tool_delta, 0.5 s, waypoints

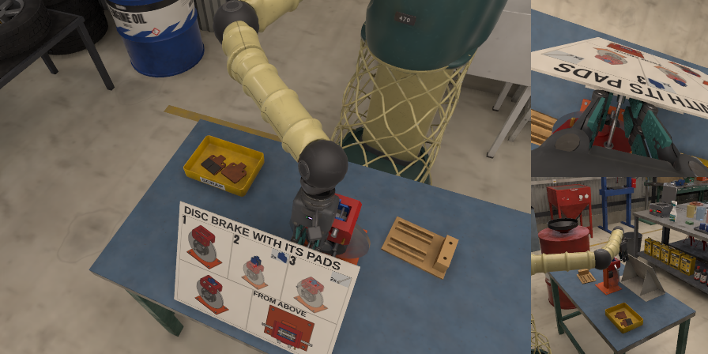R 50 750 362, -10 97 -22, -91 0 40, 27. Base. Camera 976, -5 80 59, 100 6 0

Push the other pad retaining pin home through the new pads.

R499500503499501500473 B500500500
